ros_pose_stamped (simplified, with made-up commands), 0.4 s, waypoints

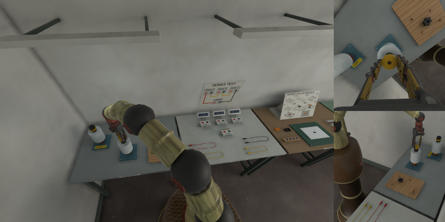R 662 321 258, 0 -1 -100, -77 -64 1, 47. Camera 56 170 1103, 65 -23 -73, -33 -94 0
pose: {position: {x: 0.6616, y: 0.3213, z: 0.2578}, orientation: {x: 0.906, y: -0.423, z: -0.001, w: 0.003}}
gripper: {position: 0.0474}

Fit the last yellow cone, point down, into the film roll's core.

pose: {position: {x: 0.6613, y: 0.3209, z: 0.2361}, orientation: {x: 0.906, y: -0.423, z: -0.006, w: 0.001}}
gripper: {position: 0.0625}
